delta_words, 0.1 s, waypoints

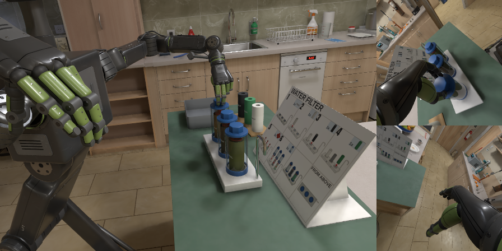R -178 133 309, 0 100 0, 98 0 -19, 96, tips 15 -12 123, 21 106 124, 4 106 125, -13 107 122, -28 104 102. L 90 379 1032, 0 100 0, -14 0 99, 39, tips 13 -19 124, 24 -72 125, 7 -73 125, -10 -40 60, -21 -40 54. Base. Camera 595, -4 42 91, 100 9 0

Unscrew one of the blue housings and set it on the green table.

R near 1 tipaway 0 L up 1 ccw 14 close 15t504472492i498515497m500515495r500499498l500500499 B500500500
